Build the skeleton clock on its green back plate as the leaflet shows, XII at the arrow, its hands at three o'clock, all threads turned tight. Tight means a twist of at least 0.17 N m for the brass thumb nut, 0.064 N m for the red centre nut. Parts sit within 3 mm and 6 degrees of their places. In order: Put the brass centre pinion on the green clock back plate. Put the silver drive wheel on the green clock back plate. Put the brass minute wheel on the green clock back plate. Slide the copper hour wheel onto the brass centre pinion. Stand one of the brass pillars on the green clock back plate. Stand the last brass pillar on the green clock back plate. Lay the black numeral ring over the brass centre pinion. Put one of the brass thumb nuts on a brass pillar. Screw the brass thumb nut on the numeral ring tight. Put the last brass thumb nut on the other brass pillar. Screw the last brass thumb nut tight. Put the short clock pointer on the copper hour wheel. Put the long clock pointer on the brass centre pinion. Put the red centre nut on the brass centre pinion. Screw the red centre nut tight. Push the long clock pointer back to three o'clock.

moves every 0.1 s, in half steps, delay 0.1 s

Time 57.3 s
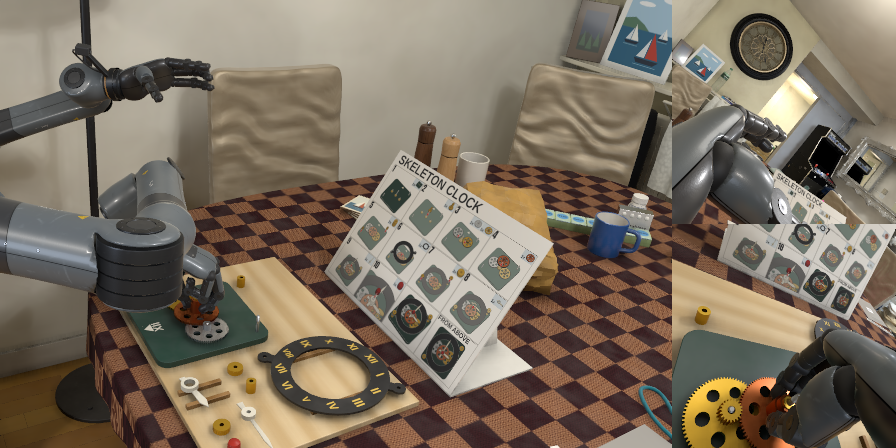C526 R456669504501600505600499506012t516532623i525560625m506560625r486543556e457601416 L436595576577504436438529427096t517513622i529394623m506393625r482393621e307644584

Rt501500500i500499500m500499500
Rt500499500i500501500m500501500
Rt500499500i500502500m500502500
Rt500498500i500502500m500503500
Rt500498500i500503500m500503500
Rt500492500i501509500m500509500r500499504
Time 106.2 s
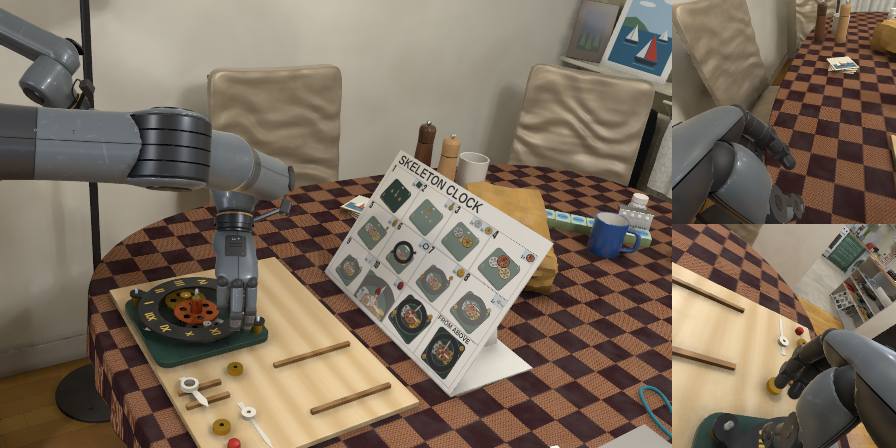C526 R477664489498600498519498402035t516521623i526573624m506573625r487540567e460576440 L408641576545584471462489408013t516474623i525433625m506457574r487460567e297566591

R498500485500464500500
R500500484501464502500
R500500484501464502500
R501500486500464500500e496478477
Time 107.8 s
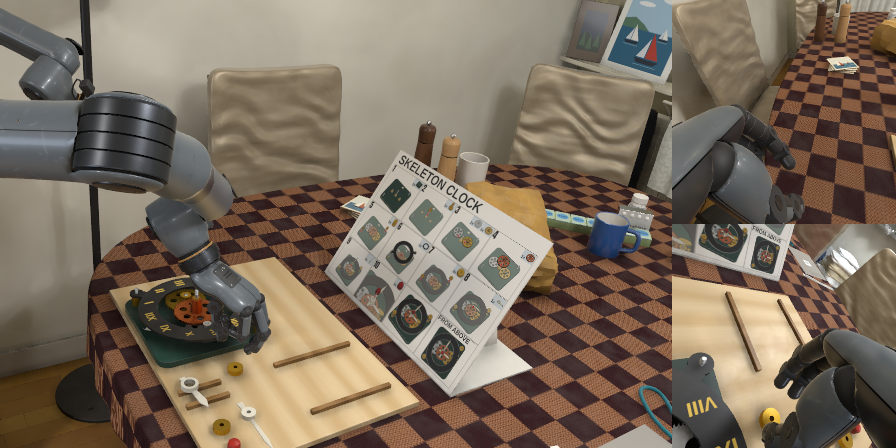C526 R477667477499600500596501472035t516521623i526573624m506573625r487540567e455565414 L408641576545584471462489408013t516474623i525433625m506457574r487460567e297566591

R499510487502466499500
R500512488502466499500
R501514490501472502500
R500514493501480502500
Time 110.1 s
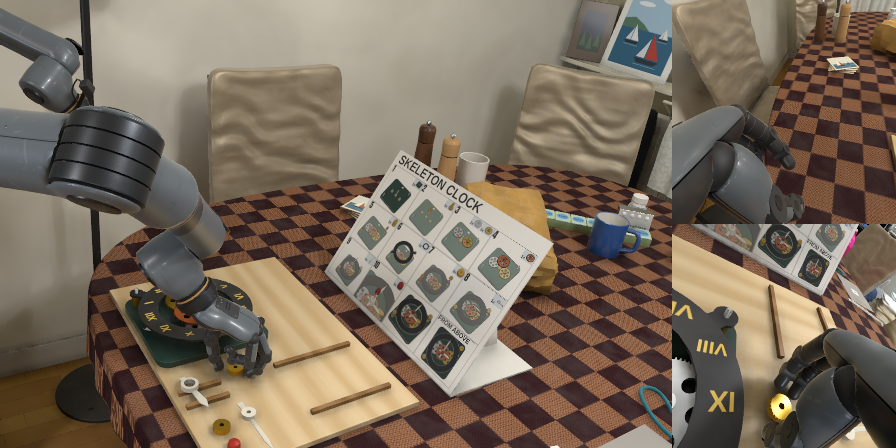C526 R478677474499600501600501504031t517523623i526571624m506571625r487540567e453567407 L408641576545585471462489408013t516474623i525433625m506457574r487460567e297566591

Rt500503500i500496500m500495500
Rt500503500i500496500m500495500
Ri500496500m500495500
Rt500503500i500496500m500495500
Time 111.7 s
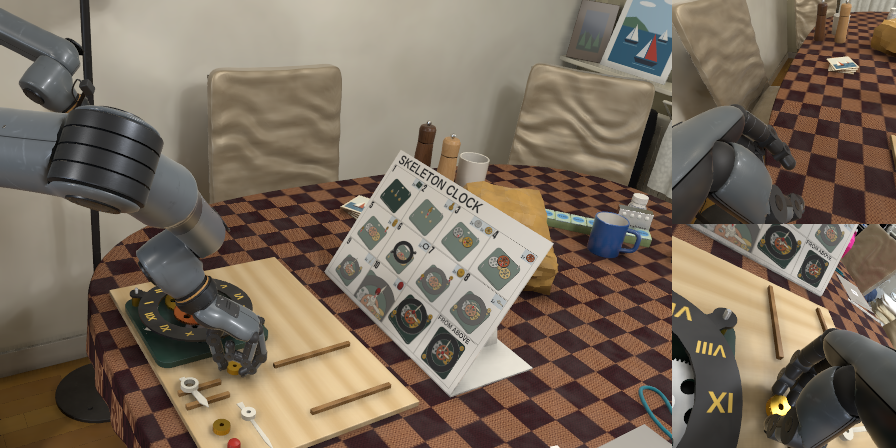C526 R478676474499600501600501505018t517529623i525564624m506562625r487540560e452567407 L408641576545585471462489408013t516474623i525433625m506457574r487460567e297566591

R491474505500492500500m500496498r500501498
R484464512500486500500
R473458518500478500500r500501499e483478480
R469458523500470500500r500501499e481478476 L498500501
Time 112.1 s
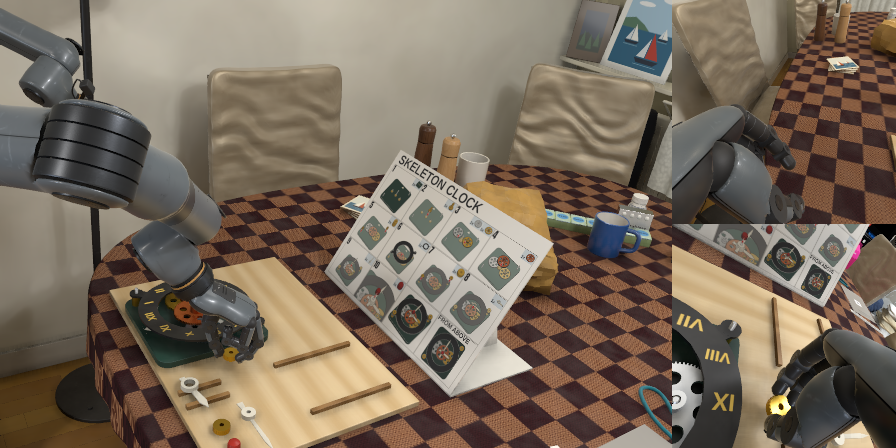C526 R475670475499600501599501513018t517529623i525564624m506561625r487542558e450564404 L408641576545585471462489408013t516474623i525433625m506457574r487460567e297566591

R464460526500466500500e481482476
R461464528500464500500t500507499
R459472529499464503500i500496499
R455482531499464503500t500508498
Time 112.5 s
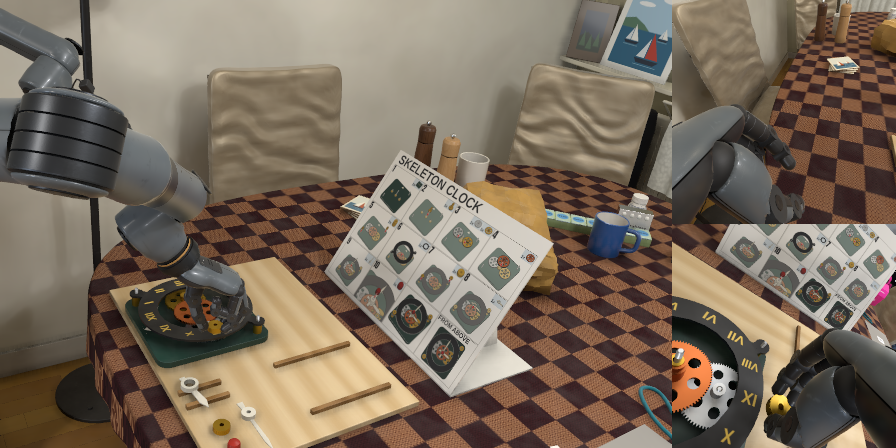C526 R467662481499600501593501538018t517529624i525564624m506561625r486543557e446561399 L408641577545584471462489408013t516474623i525433625m506457574r487460567e297566591

R453490535500464500500r500500499
R451496536502464499500
R450498537500464500500
R447500536501464502500
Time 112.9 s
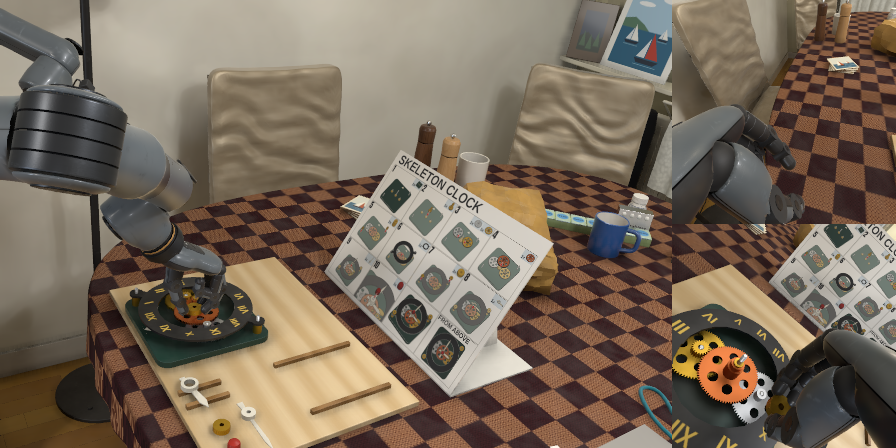C526 R457660488499600501579501561017t517529623i525564624m506562625r486543557e446560399 L408641577545585471462489408013t516474623i525433625m506457574r487460567e297566591

R447500536501464502500
R450502537500466500500e516494528
R450500537500464500500e516492535
R450500537500464500500e516494535
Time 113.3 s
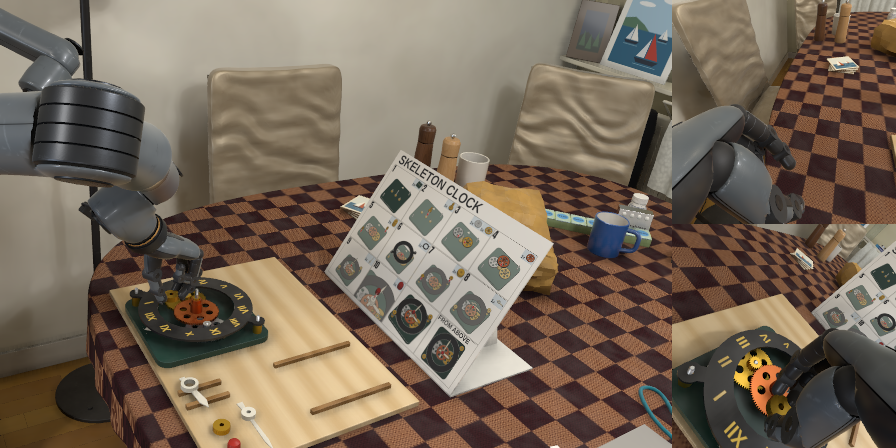C526 R446660496499600500560501580017t517529623i525564624m506562625r486543557e449560405 L408641576545585471462489408013t516474623i525433625m506457574r487460567e297566591

R450502537500464500500e517496537
R451504536501464502500e515496542
R452504533501466502500
R457508530500470500500
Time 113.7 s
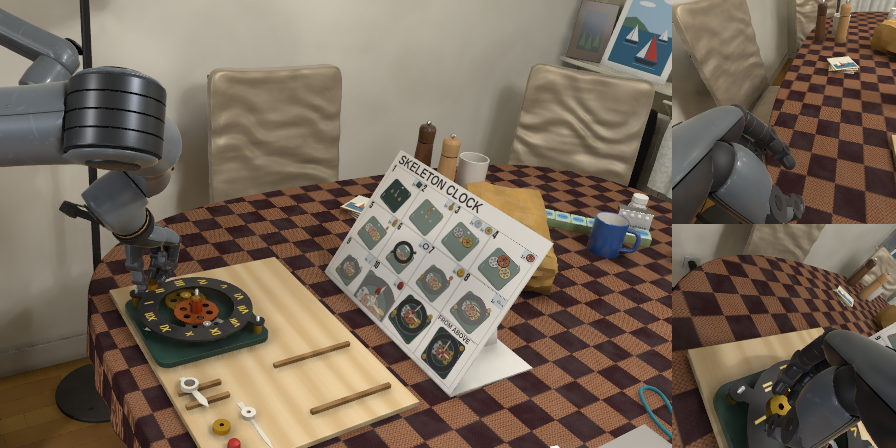C526 R435660504498600500536501593017t517529623i525564624m506562625r486543557e453559413 L408641576545585471462489408013t516474623i525433625m506457574r487460567e297566591

R466510525502476499500
R477512516500484500500
R488510507500492500500
R497508502
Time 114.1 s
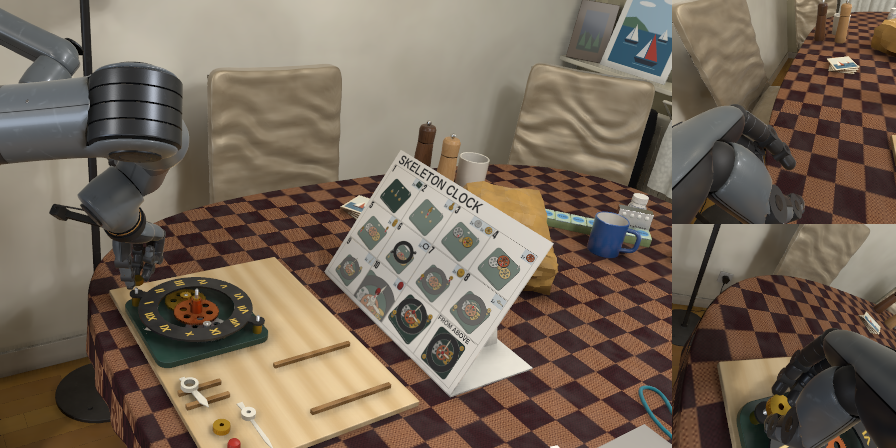C526 R428663509499600500521501598017t517529623i525564624m506562625r486543557e456559422 L408641577545585471462489408013t516474623i525433625m506457574r487460567e297566591

hold
hold
hold
R501500502
R501502502501500502500
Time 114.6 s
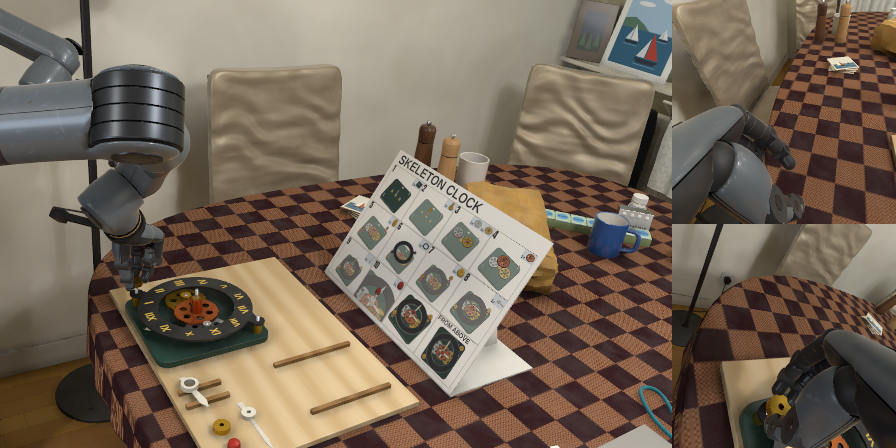C526 R428663509498600500521500598017t517529623i525564624m506562625r486543557e456560422 L408641577545585471462489408013t516474623i525433625m506457574r487460567e297566591

R501506502
R500508500
R500510500
R500510500
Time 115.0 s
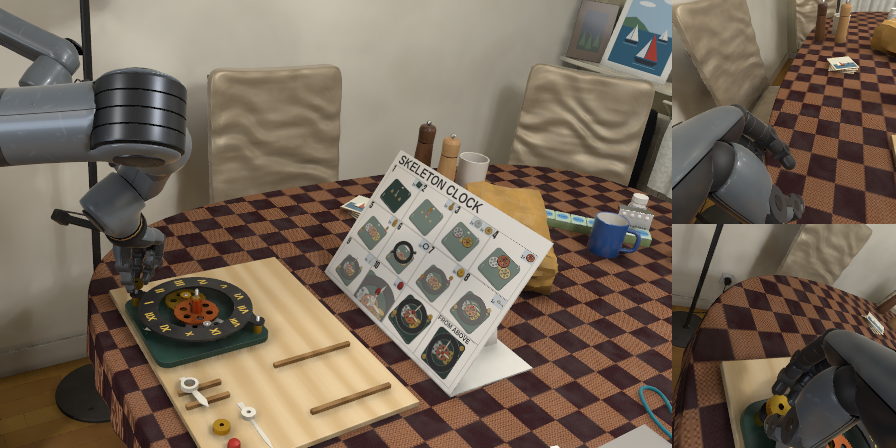C526 R428665509498600501521500598017t517529623i525564624m506562625r486543557e456561423 L408641577545585471462489408013t516474623i525433625m506457574r487460567e297566591

R500506500
R500504500
hold
hold
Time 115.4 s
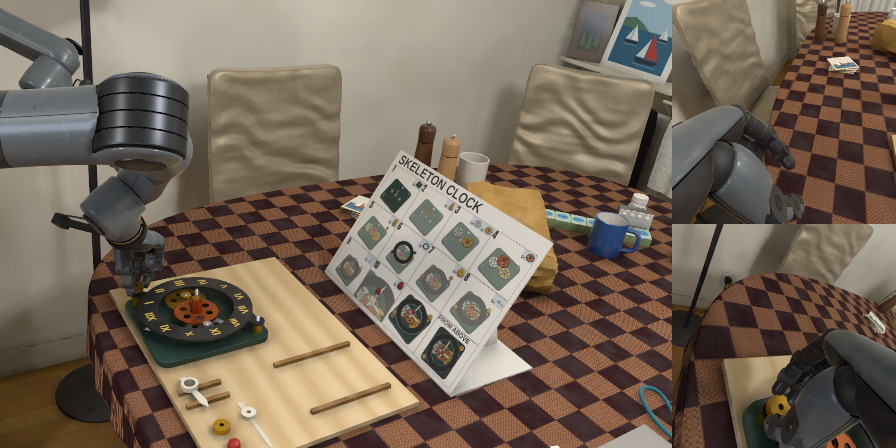C526 R428666509498600501521500598017t517529623i525564624m506562625r486543557e457562423 L408641577545585471462489408013t516474623i525433625m506457574r487460567e297566591

R500500500
hold
Rt500510498i500495499m500495499
R499500498499504498500t501515496i499493498m500493498
R499502498500514496500t501516495m500492497
R497502499500552496500i499492498e510534517
R498502501499590498500
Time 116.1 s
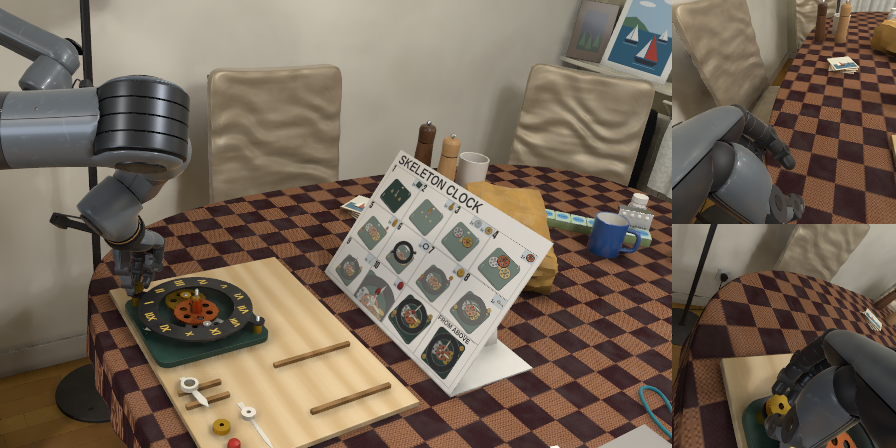C526 R428666509499600500525500597016t516530623i525563624m506562625r486543557e457563423 L408641577545584471462489408013t516474623i525433625m506457574r487460567e297566591

R498502501502606499500
R498502501502610499500
R498502501502612499500e506564601
R497502502502612499500
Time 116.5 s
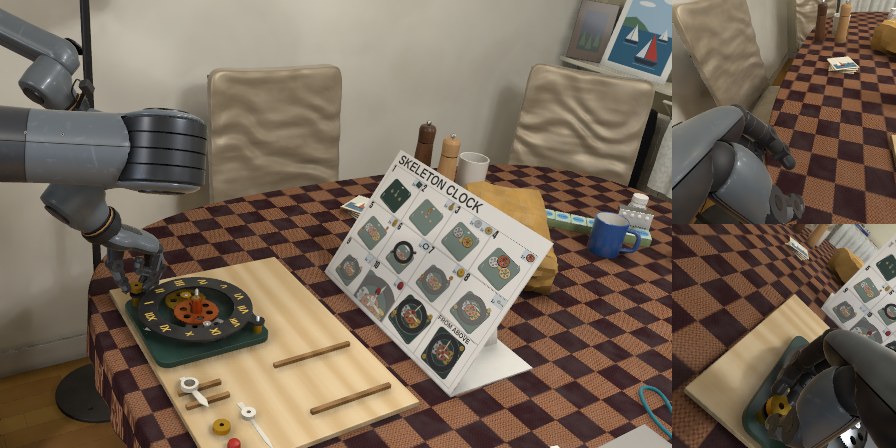C526 R428666509499600500583501556016t516530623i525563625m506562625r486543557e460576436 L408641576545585471462489408013t516474623i525433625m506457574r487460567e297566591

R497502502501610497500
R498502501502610499500e481532583
R498502501502610499500e479486587
R499502503500610500500e479468575
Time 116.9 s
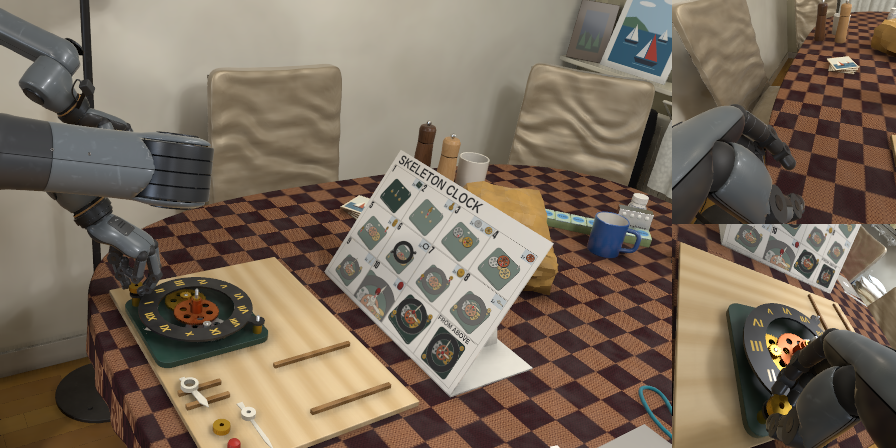C526 R428667509500600501597501477016t516530623i525563625m506562625r486543557e458586454 L408641576545585471462489408013t516474623i525433625m506457574r487460567e297566591

R501500502500610500500t503515496e481464558
R501500502502612499500e487472538
R501500502503612501500
R501500502503604501500
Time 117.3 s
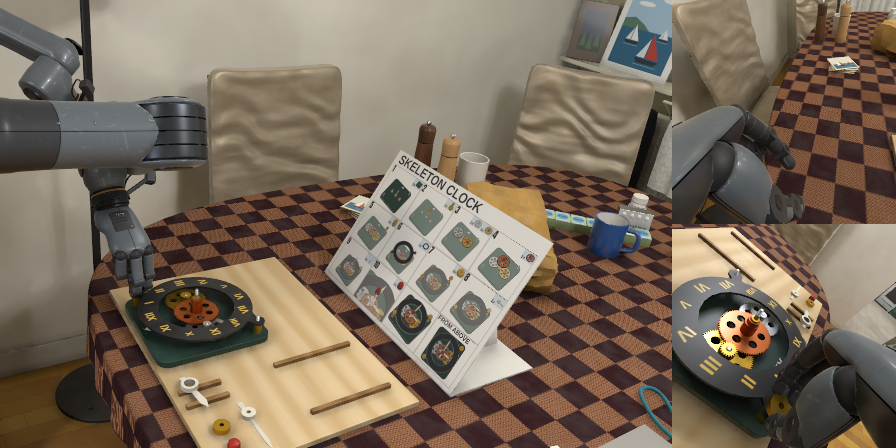C526 R428667509500600500550500413016t516530623i525564625m506562625r486543557e455580467 L408641577545585471462489408013t516474623i525433625m506457574r487460567e297566591

R501500502503566501500
hold
hold
R498500501500500500500
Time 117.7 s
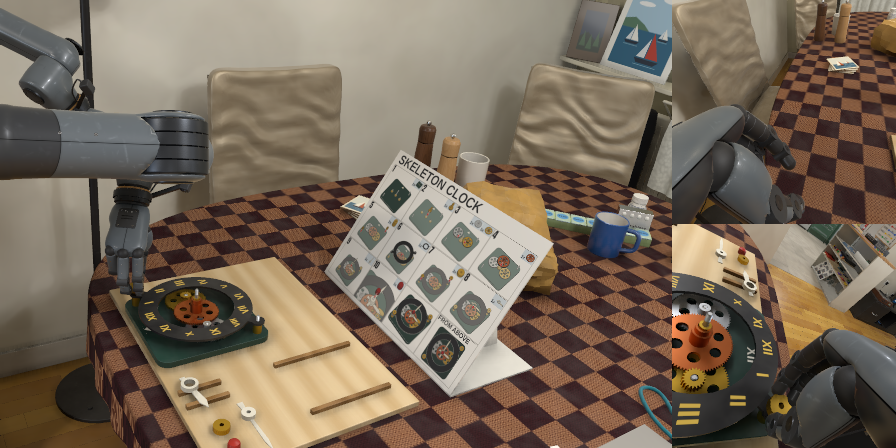C526 R428666509500600500502500400016t517530623i525564625m506562625r486543557e456584464 L408641576545585471462489408013t516474623i525433625m506457574r487460567e297566591

hold
Rt502511497i499493498m500493498
R500500500500498500500t501504499i500498499m500498499
R500500500500488500500t500499500i500501500m500501500
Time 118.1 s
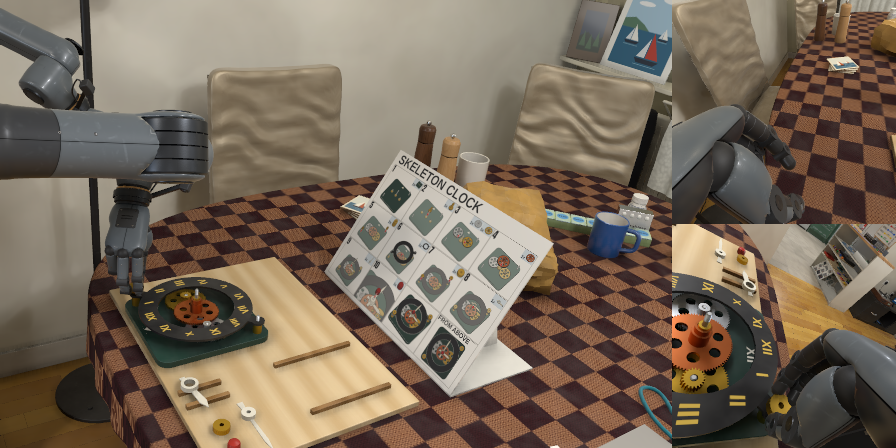C526 R428667509500600500502500400016t517530623i525564625m506562625r486543557e456584464 L408641576545585471462489408013t516474623i525433625m506457574r487460567e297566591

R500500500500452500500i500501500e494476517
R500502500498412501500t500498500i500502500m500502500
R498500501497394499500t500498500i500502500m500503500
R498500501497390499500t500494500i500505500m500508500r500499502
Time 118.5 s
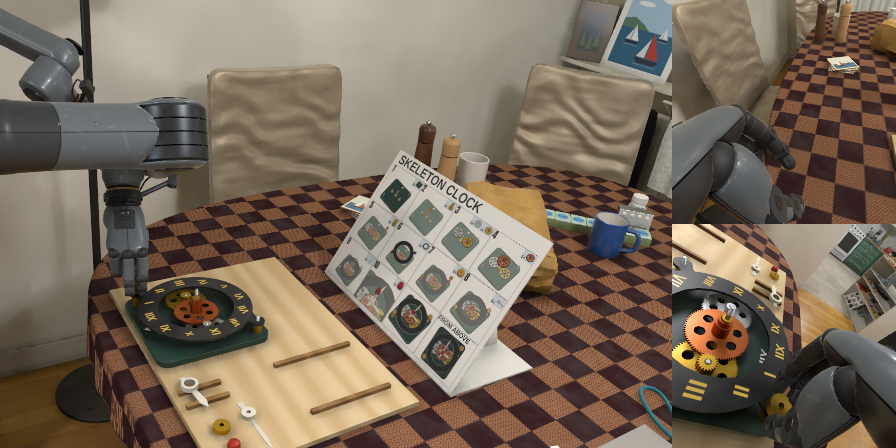C526 R428667509500600500536500407020t517529623i525566625m506563625r486543557e455580467 L408641577545585471462489408013t516474623i525433625m506457574r487460567e297566591

R500500500497390499500m500508499r500499505
R499498498498390501500t500497500m500505499r500499505
R499498498498390501500m500501500r500499506
R499498498497392499500m500499500r500499505
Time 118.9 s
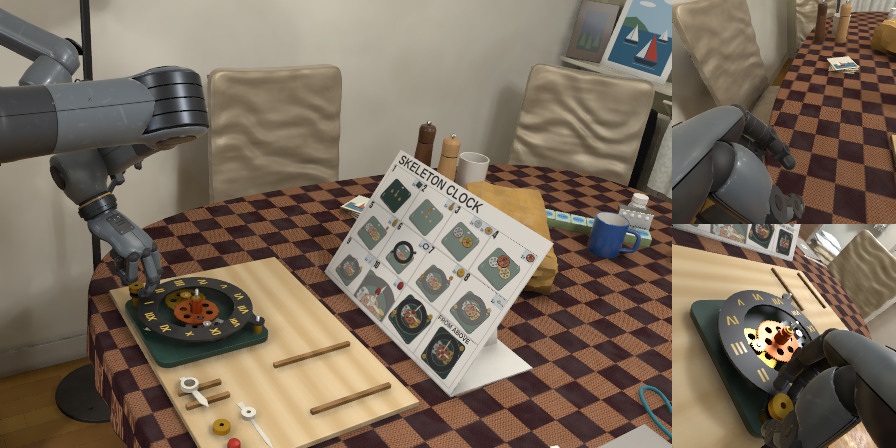C526 R428667509500600500593500464031t517523623i526570625m506572624r487541561e454570467 L408641577545584471462489408013t516474623i525433625m506457574r487460567e297566591

R499498498497392499500r500499504
R499498498498390501500m500499500
R501498497498390501500r500500501
R501498497498392501500r500500501e493442430
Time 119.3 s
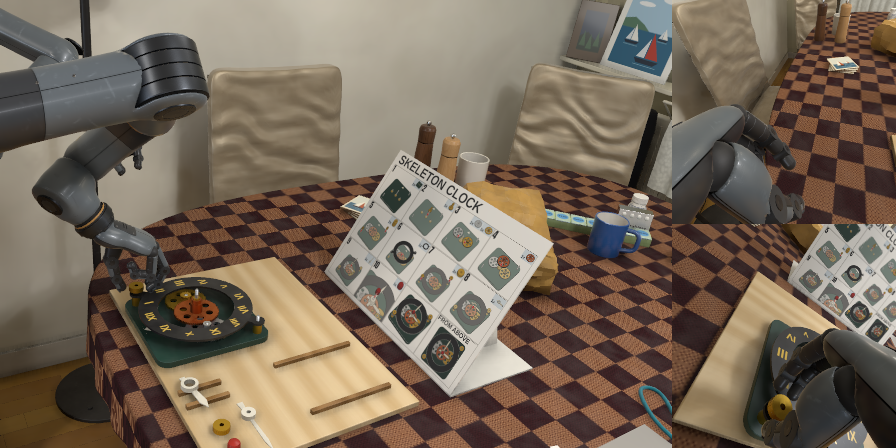C526 R427667509500600500589500545031t517523623i526571625m506571625r487540566e455558456 L408641577545584471462489408013t516474623i525433625m506457574r487460567e297566591

R501498497498392501500e495460417
R503498498498398501500e501484411
R506498499500438500500
R505498501501478502500
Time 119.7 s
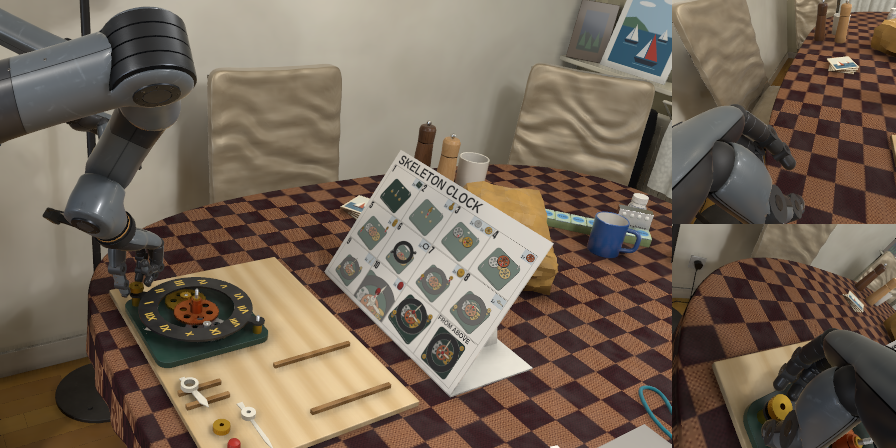C526 R427667509500600499530501596031t517523623i526571625m506570625r487540567e454549440 L408641577545584471462489408013t516474623i525433625m506457574r487460567e297566591

R501500502501498502500
hold
hold
R500502500t500502500i500496500m500497500e504510491
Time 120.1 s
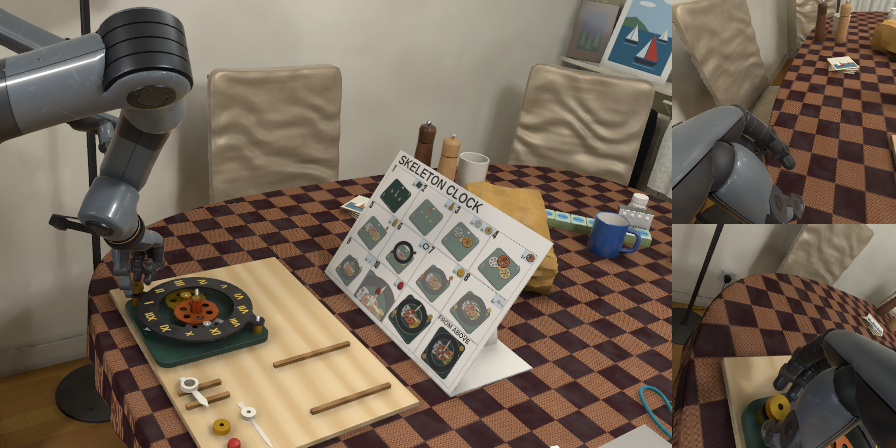C526 R428666509500600500520500598031t517523623i526571625m506570625r487540567e454549437 L408641577545584471462489408013t516474623i525433625m506457574r487460567e297566591

R499504498500502500500t500504500i499494500m500495500e506516487
Ri499494500m500495500e505514488
R500502500500502500500t500504500i499494500m500495500
R500500500500506500500i499494500m500495500e505514488
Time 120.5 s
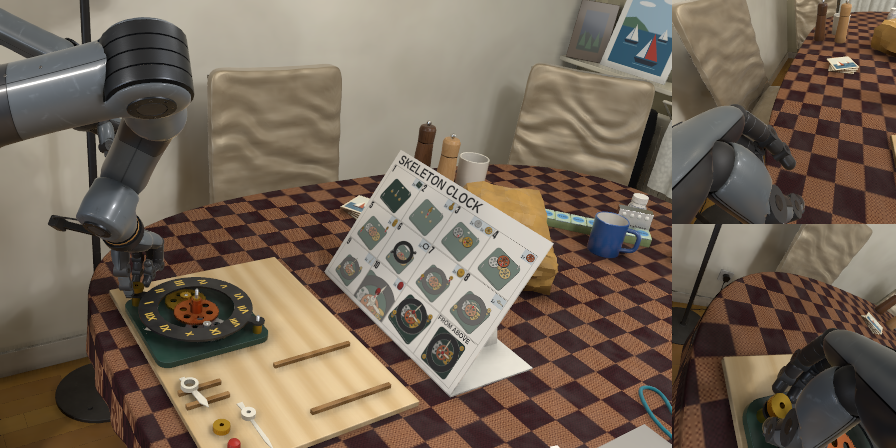C526 R428667509500600500521500598023t517527623i525566625m506566625r487540567e455551435 L408641576545585471462489408013t516474623i525433625m506457574r487460567e297566591

R500500500500514500500t499503501i500499500m500495500e509524481
R499502498500550500500t500501500i500497499m500499499
R497502499501588502500t501507498i500495498m500497498r500500498e517556529
R498500501503606501500t502513496i499491498m500494497r500500497e513554569
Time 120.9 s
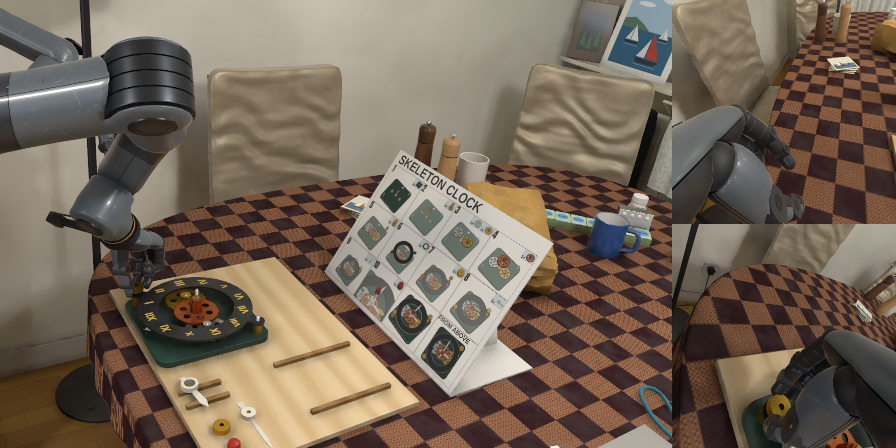C526 R428667509500600500538500593019t517528624i525563625m506564625r487540567e457557433 L408641577545584471462489408013t516474623i525433625m506457574r487460567e297566591

R499500503502610499500t501514496i499490497m500492497
R499500503502610499500i499490497m500491497r500500497
R498500501502610499500r500500497
R500498500501610497500t502514496r500500497
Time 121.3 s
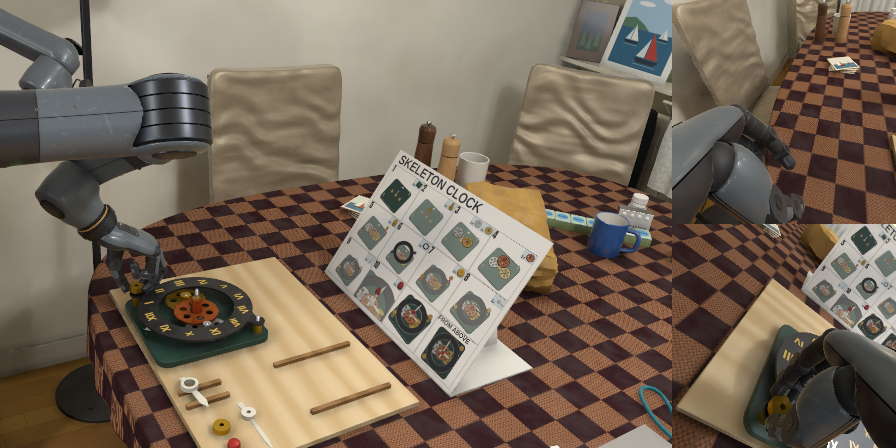C526 R428667509499600500593501537016t516530623i525561625m506563624r487540564e459569449 L408641577545585471462489408013t516474623i525433625m506457574r487460567e297566591

R498498501501610497500t503514496r500500497e487556561
R498500501502610499500e484528556
R500500500502608499500r500501497e480496553 Le500498500
R500498500502608499500e485488541 Le502500499
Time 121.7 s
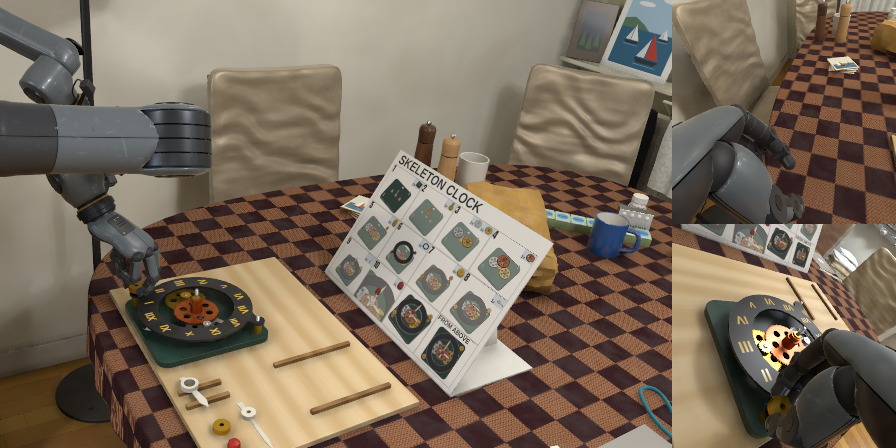C526 R428667509500600500590500457016t516530623i525562625m506563625r487540560e457580461 L408641577545585471462489408013t516474623i525433625m506457574r487460567e297566591

R500498500503608498500e493504520
R500498500504608500500r500501499
R500498500503602501500
R499498503501564502500
